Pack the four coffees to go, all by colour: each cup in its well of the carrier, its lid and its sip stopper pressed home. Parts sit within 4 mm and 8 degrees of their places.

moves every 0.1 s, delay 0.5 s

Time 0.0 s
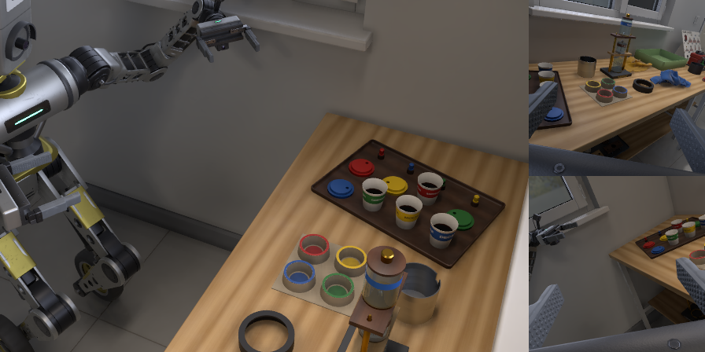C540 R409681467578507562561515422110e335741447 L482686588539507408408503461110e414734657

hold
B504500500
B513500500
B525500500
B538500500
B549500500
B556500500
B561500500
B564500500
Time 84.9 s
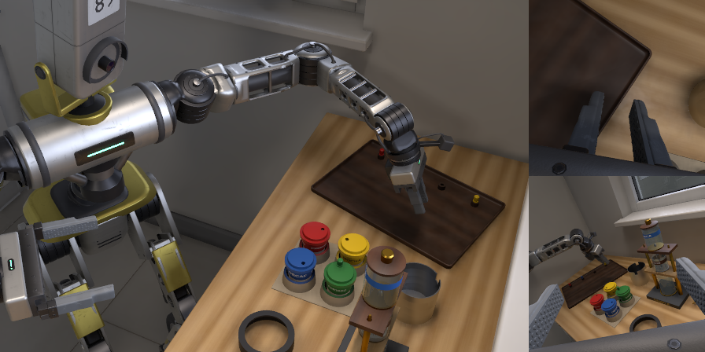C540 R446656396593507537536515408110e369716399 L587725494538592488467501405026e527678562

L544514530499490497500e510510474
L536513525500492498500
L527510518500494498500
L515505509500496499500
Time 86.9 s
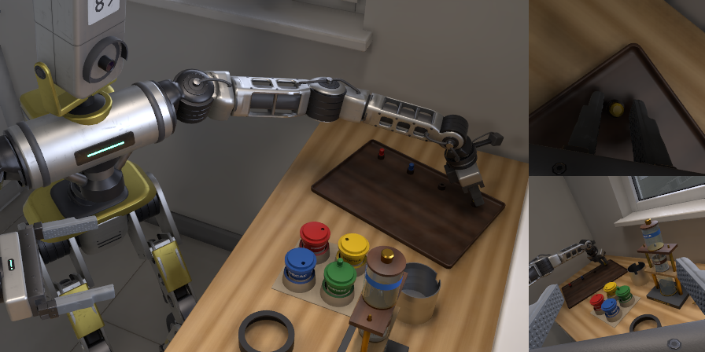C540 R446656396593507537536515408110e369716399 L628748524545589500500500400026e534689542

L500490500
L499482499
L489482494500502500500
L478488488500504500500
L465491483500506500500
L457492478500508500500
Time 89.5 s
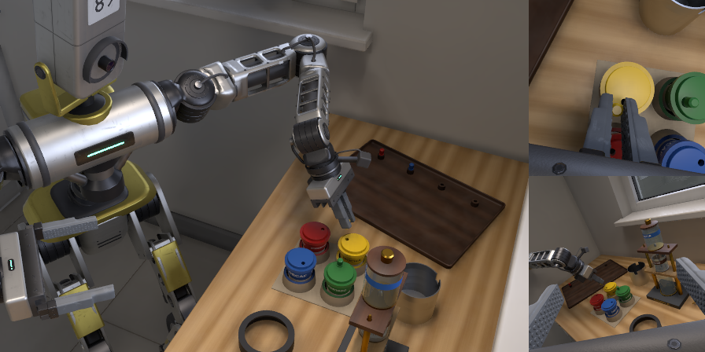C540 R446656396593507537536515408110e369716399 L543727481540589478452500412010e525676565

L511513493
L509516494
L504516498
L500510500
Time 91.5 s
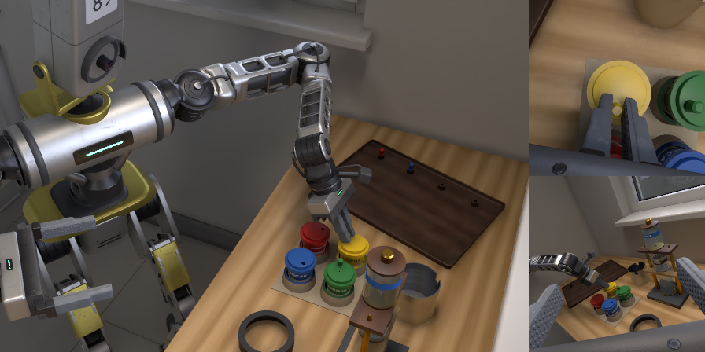C540 R445656396593507537536514408110e369716399 L545734478538590478451499413010e527679562

hold
hold
L500502500
L500504500500500500516
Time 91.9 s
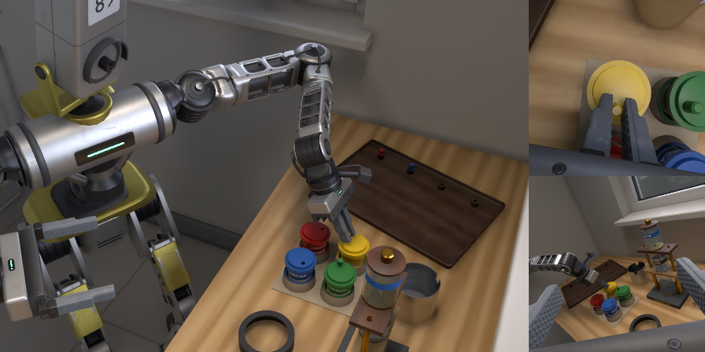C540 R446656396593507537536515408110e369716399 L545734478539590478451500413010e527679562

L500504500
hold
hold
L500499500
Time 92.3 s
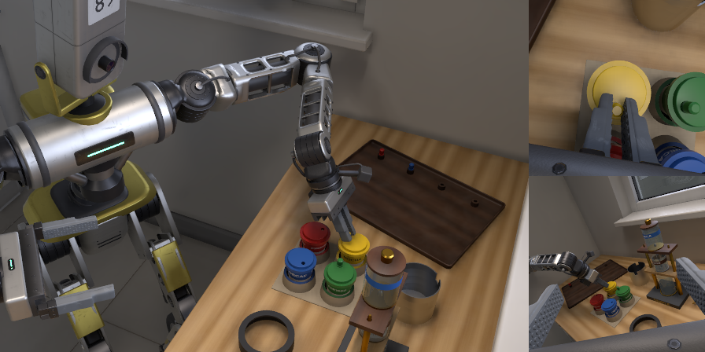C540 R446656396593507537536515408110e369716399 L545733478539589478451500413010e527679562

L500490501
L501480502
L505472507500498500500
L510471515500496500500
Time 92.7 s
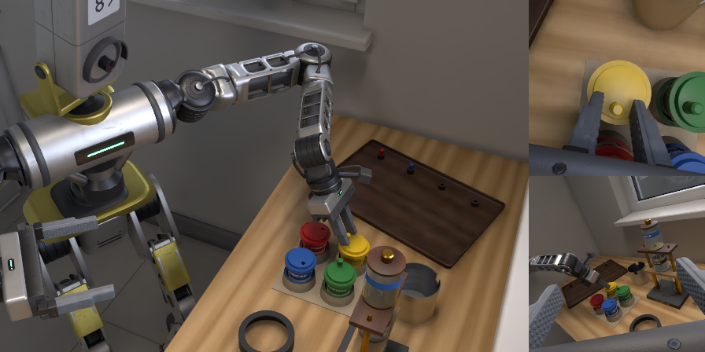C540 R446656396593507537536515408110e369716399 L545734478539589478451500413026e527679562

L519477528500494501500e487484522
L526487539500491502500e480483526
L530496545500489502500
L530503546501489502500
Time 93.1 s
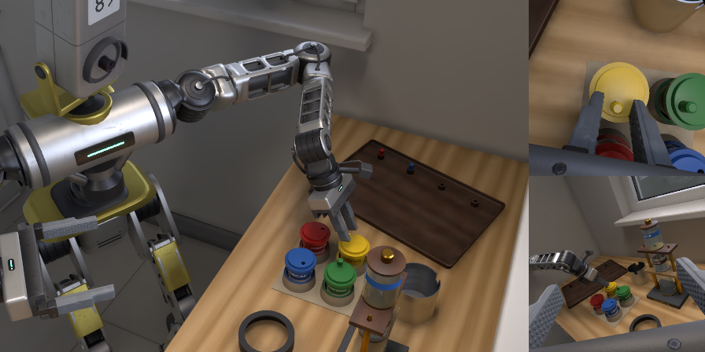C540 R446656396593507537536515408110e369716399 L545730478539589478451500413026e527678563

L530507545501489503500
L530510545501489503500
L530511545501489502500
L529512545501490502500
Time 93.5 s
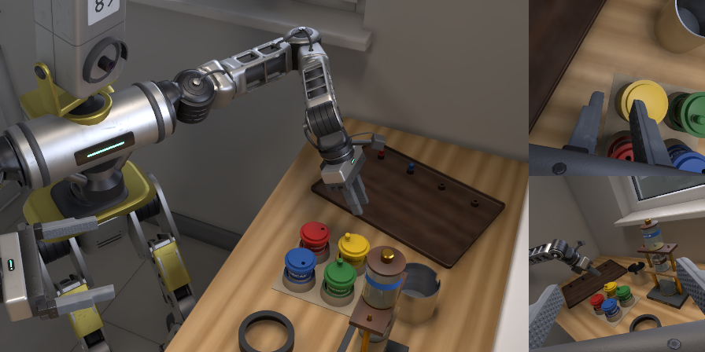C540 R446656396593507537536515408110e369716399 L553720490539590481459499409026e521672571

L529514545500490502500e492497506
L529515544500489502500e496502504
L529515543501489501500
L528516543501490502500
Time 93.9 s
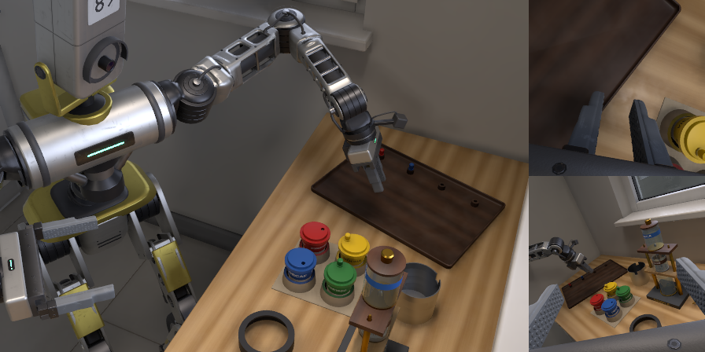C540 R446656396593507537536515408110e369716399 L566723509538592489475499403026e512665580

L528517543501490502500
L527517542501490502500
L523515535501492501500
L517511525500494501500
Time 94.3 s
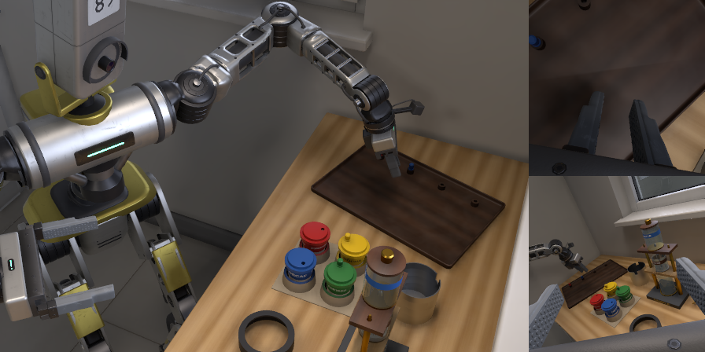C540 R446656396593507537536515408110e369716399 L578728529536593495490498401026e509664582

L509505514500496500500
hold
hold
hold
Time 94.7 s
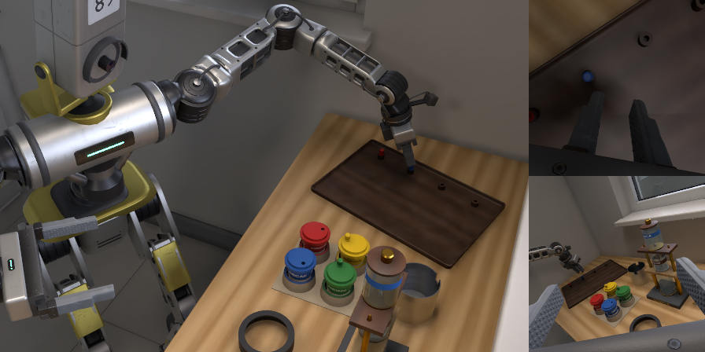C540 R446656396593507537536515408110e369716399 L590736547533594501505499400026e511665581

L500511500
L499522500
L499524499
L500518499
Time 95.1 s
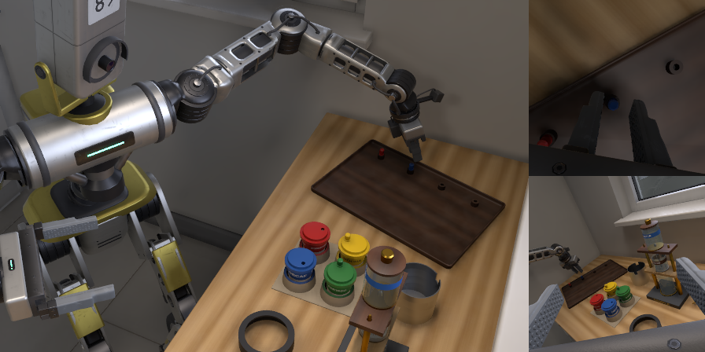C540 R446656396593507537536515408110e369716399 L595739554533594503511500401026e513666579

L500510500
hold
hold
L500500500500500500474
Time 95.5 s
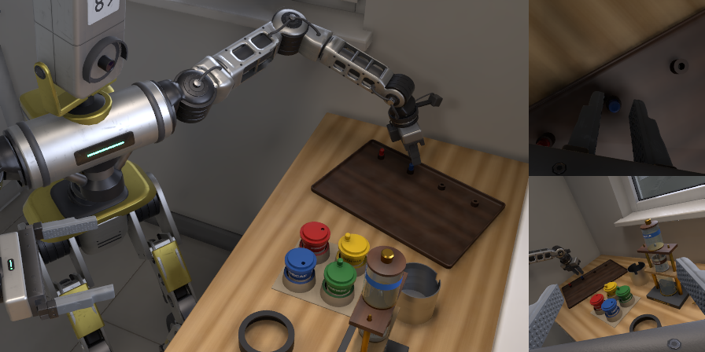C540 R446656396593507537536515408110e369716399 L595743554533594503511500401026e514667578

hold
hold
hold
hold
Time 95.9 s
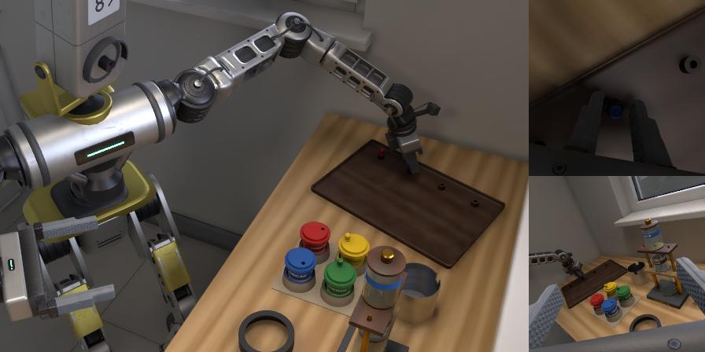C540 R446656396593507537536515408110e369716399 L595748554533594503511500401026e515668577

hold
L500490500
L498481498
L492478491500503500500
L484481481500505500500e491496508
L475484470500508500500
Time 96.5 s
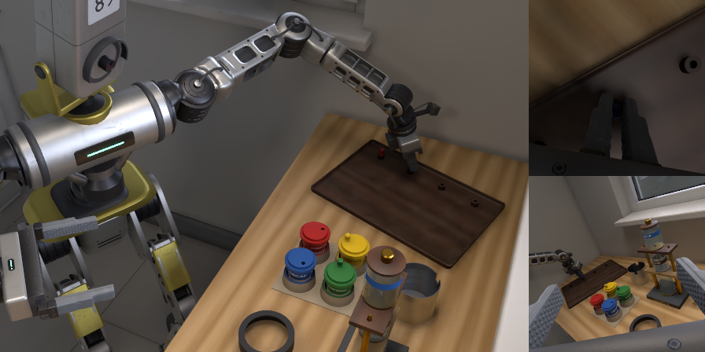C540 R446656396593507537536515408110e369716399 L595748554533594503511500401010e515668577

L469487462500510500500
L466490460500511501500
L465491459500511501500
L465492459500511500500
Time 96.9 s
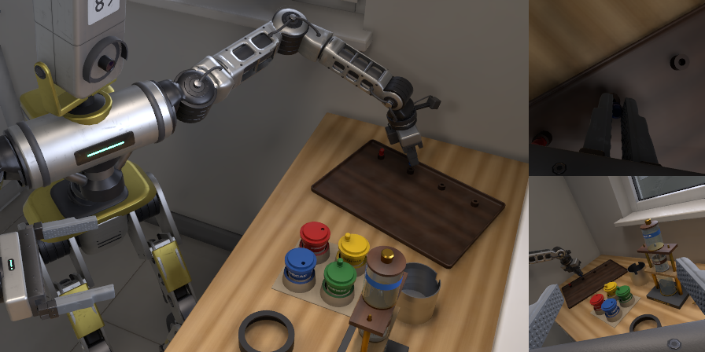C540 R446656396593507537536515408110e369716399 L593742553533594503510500400010e513666579

L465493459500511500500e500503501
L465494459500511501500
L465495458500511501500
L465496458500511501500
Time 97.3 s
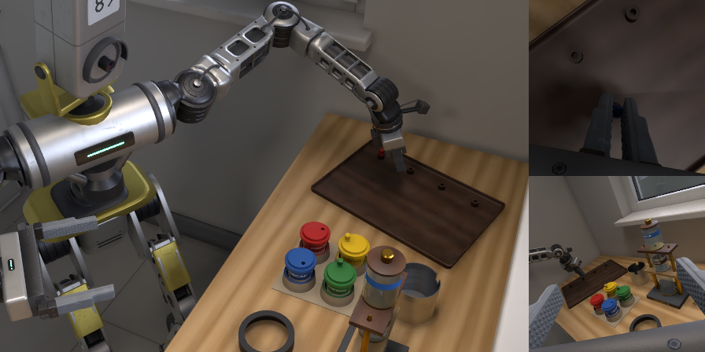C540 R446656396593507537536515408110e369716399 L581736538533594499496500400010e509663582

L465495458499511500500
L464495459499511500500
L464496459500511501500
L465496458500511501500
